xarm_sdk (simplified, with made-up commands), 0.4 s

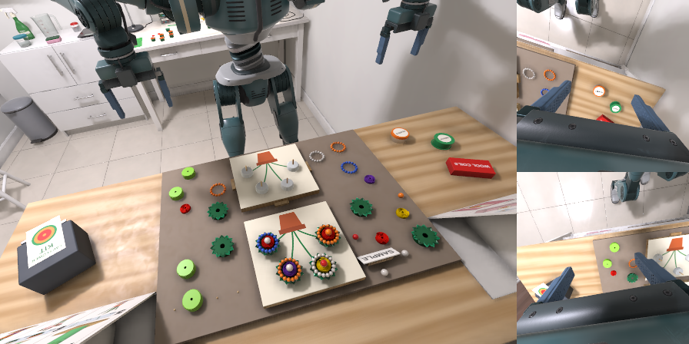R 357 -382 246, 0 0 -100, 0 100 0, 110. L 393 341 239, 0 0 -100, 0 100 0, 110. Base. Camera 971 -252 568, -66 15 -74, 31 95 -9
right.set_servo_cartesian([356.6, -382.3, 246.3, 180.0, 0.0, 180.0])
right.set_gripper_position(850)
left.set_servo_cartesian([392.9, 340.8, 238.7, -180.0, 0.0, -180.0])
left.set_gripper_position(850)
base.move(0.0, 0.0, 0.0)

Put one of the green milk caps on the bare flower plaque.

right.set_servo_cartesian([356.4, -382.4, 246.3, 180.0, 0.0, 180.0])
left.set_servo_cartesian([392.7, 340.7, 238.8, -180.0, 0.0, -180.0])
base.move(82.1, -52.5, -3.9)
